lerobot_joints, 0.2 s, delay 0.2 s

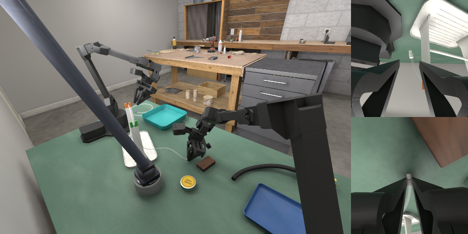R joints 65 31 90 28 60 -92, 187 -8 16, -34 21 -92, -60 -80 4, 8. L joints 28 -12 126 22 107 -151, 148 339 173, -73 -2 -69, 3 -100 -1, 30. Camera -142 -383 502, 51 70 -50, 79 -62 -5
{"right_j1.pos": 64.9, "right_j2.pos": 30.8, "right_j3.pos": 89.9, "right_j4.pos": 27.5, "right_j5.pos": 59.6, "right_j6.pos": -92.2, "right_grip.pos": 11, "left_j1.pos": 28.4, "left_j2.pos": -12.3, "left_j3.pos": 126.2, "left_j4.pos": 22.3, "left_j5.pos": 107.4, "left_j6.pos": -151.0, "left_grip.pos": 45}

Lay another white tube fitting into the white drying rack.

{"right_j1.pos": 64.9, "right_j2.pos": 30.8, "right_j3.pos": 89.9, "right_j4.pos": 27.5, "right_j5.pos": 59.6, "right_j6.pos": -92.2, "right_grip.pos": 0, "left_j1.pos": 31.2, "left_j2.pos": -10.3, "left_j3.pos": 126.7, "left_j4.pos": 22.5, "left_j5.pos": 108.0, "left_j6.pos": -152.7, "left_grip.pos": 45}
